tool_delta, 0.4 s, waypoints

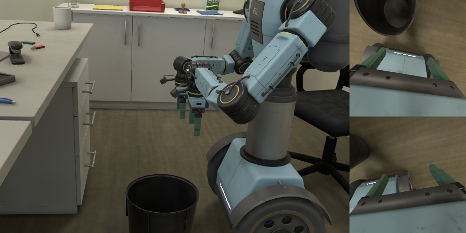R 60 591 1640, 0 100 0, -11 0 99, 110. L 102 538 1335, 0 100 0, -11 0 99, 110. Camera 1030, 2 35 94, 100 -6 0

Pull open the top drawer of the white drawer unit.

R500500517 L500500517
